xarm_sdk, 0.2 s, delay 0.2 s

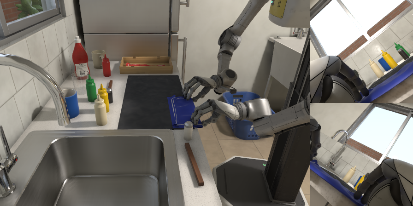R 452 200 917, 60 47 -64, 50 40 77, 17, tips 16 32 134, 25 65 136, 7 66 135, -11 66 131. L 414 385 916, 73 22 -64, -61 -19 -77, 16, tips 16 -34 134, 25 -66 136, 7 -66 135, -11 -67 131. Base. Camera 431 1155 1400, 16 -87 -47, -98 -18 0
right.set_servo_cartesian([452.1, 200.5, 916.6, 130.0, 0.2, 128.1])
right.set_gripper_position(143)
right.move_thumb(15.5, 32.0, 134.0)
right.move_index(24.8, 65.4, 135.7)
right.move_middle(6.8, 65.9, 135.2)
right.move_ring(-11.2, 66.0, 131.5)
left.set_servo_cartesian([413.8, 385.3, 916.2, -129.9, -0.2, -73.1])
left.set_gripper_position(129)
left.move_thumb(15.8, -34.0, 134.1)
left.move_index(25.0, -65.7, 135.7)
left.move_middle(6.7, -66.1, 135.4)
left.move_ring(-11.2, -67.0, 131.1)
base.move(0.0, 0.0, 0.0)

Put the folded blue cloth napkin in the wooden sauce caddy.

right.set_servo_cartesian([448.8, 198.0, 922.3, 129.9, 0.2, 128.1])
right.set_gripper_position(58)
right.move_thumb(17.0, 38.8, 134.0)
right.move_index(24.8, 61.9, 135.7)
right.move_middle(6.8, 62.5, 135.1)
right.move_ring(-11.2, 62.6, 131.4)
left.set_servo_cartesian([409.6, 384.2, 921.6, -129.9, -0.2, -73.1])
left.set_gripper_position(52)
left.move_thumb(16.2, -38.6, 133.1)
left.move_index(25.0, -59.7, 134.7)
left.move_middle(6.7, -61.9, 134.4)
left.move_ring(-11.2, -59.5, 131.1)
base.move(0.0, 0.1, 0.0)
